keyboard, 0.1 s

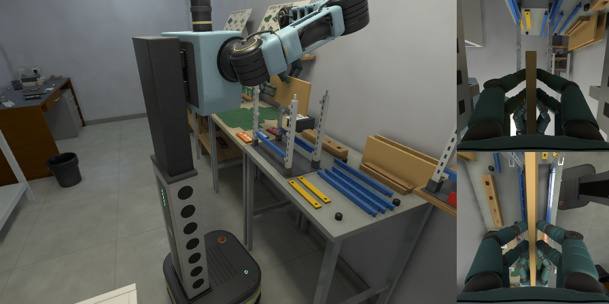R 238 204 1007, 6 100 2, -93 6 -35, 10, tips 19 -13 129, 19 13 131, -19 13 131, -19 -13 130. L 205 274 1093, 32 34 -88, 94 1 35, 3, tips 19 8 130, 19 -11 130, -19 -10 130, -19 9 130. Base. Camera 1350, -2 47 88, 100 3 0

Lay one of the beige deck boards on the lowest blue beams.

R> z20 L> x3
